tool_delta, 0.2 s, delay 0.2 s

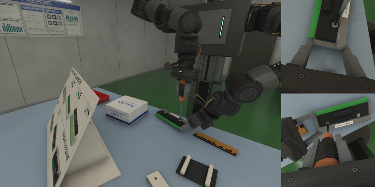R 186 234 590, 0 100 0, -54 0 84, 29. L 214 374 551, -35 79 50, 82 1 57, 58. Base. Camera 392, 0 36 93, 100 0 0

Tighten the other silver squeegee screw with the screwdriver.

R498502503501500614471 L500500500500500500490 B500500500
